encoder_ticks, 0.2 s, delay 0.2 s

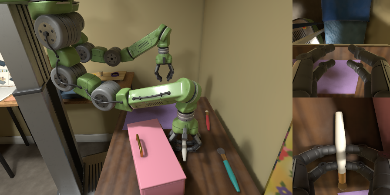R joints 33 -3 55 53 132 132 -55, 461 -441 -3, 0 0 -100, -90 44 0, 14, tips 18 -15 130, 18 14 130, -18 14 130, -18 -14 130. L joints -23 16 52 51 105 164 -70, 545 1 120, 1 0 -100, 95 -32 1, 25, tips 18 21 147, 18 -20 147, -18 -20 147, -18 20 147. Torso joints 644. Base. Camera 210 -916 512, 20 86 -47, 96 -26 -7
2418,2012,2676,2648,3546,3549,1427,14,18,-15,130,18,14,130,-18,14,130,-18,-14,130,1788,2231,2637,2625,3248,3917,1248,25,18,21,147,18,-20,147,-18,-20,147,-18,20,147,644,0,0,2048

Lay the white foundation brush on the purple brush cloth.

2404,1990,2737,2644,3501,3614,1390,0,18,-11,127,18,7,126,-18,6,126,-18,-7,126,1788,2230,2638,2626,3248,3917,1248,25,18,21,147,18,-21,147,-18,-21,147,-18,21,147,644,0,0,2048
